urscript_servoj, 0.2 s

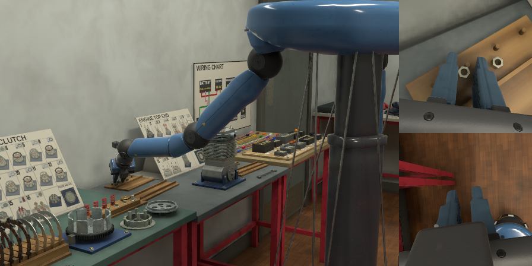R joints 32 -14 143 1 -98 20, 365 -390 923, 44 -26 -86, -74 -65 -18, 17. L joints 37 38 45 34 -50 127, 687 552 808, 71 -1 -71, -2 -100 0, 22. Torso joints 642. Base. Camera -1344 1064 1349, 90 -39 -17, -40 -92 0
servoj([0.5560, -0.2466, 2.4912, 0.0093, -1.7030, 0.3475]) # right
rq_move(208) # right
servoj([0.6456, 0.6632, 0.7787, 0.6010, -0.8694, 2.2200]) # left
rq_move(195) # left
set_torso([0.642])
set_base([0.000, 0.000, 0.0000])

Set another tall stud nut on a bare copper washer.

rq_move(254) # left
set_base([0.000, 0.000, -0.0001])
